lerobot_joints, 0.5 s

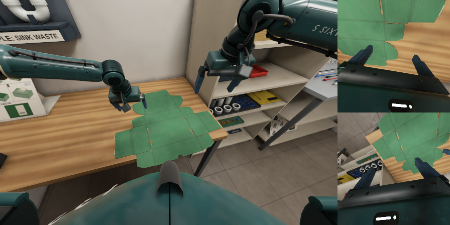R joints 112 44 -89 111 -81 92 -119, 442 -153 244, 23 5 -97, -11 99 3, 110. L joints 115 39 -122 108 86 -62 75, 504 174 102, 31 0 -95, -11 99 -4, 110. Torso joints 309. Base. Head 0 45. Camera 111 0 459, 71 0 -71, 1 -100 0
{"right_j1.pos": 111.6, "right_j2.pos": 44.2, "right_j3.pos": -88.9, "right_j4.pos": 110.8, "right_j5.pos": -80.6, "right_j6.pos": 91.7, "right_j7.pos": -118.7, "right_grip.pos": 100, "left_j1.pos": 114.6, "left_j2.pos": 39.1, "left_j3.pos": -122.0, "left_j4.pos": 107.6, "left_j5.pos": 86.2, "left_j6.pos": -61.8, "left_j7.pos": 75.0, "left_grip.pos": 100, "t1.pos": 308.7, "forward.pos": 0.0, "left.pos": 0.0, "turn_left.pos": 0.0, "pan.pos": 0.3, "tilt.pos": 45.0}

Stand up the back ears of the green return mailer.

{"right_j1.pos": 99.5, "right_j2.pos": 36.5, "right_j3.pos": -93.3, "right_j4.pos": 99.4, "right_j5.pos": -91.2, "right_j6.pos": 79.5, "right_j7.pos": -128.7, "right_grip.pos": 100, "left_j1.pos": 109.6, "left_j2.pos": 36.2, "left_j3.pos": -120.1, "left_j4.pos": 100.2, "left_j5.pos": 95.5, "left_j6.pos": -63.8, "left_j7.pos": 73.5, "left_grip.pos": 100, "t1.pos": 308.5, "forward.pos": -0.2, "left.pos": 0.0, "turn_left.pos": 0.0, "pan.pos": 0.3, "tilt.pos": 45.0}
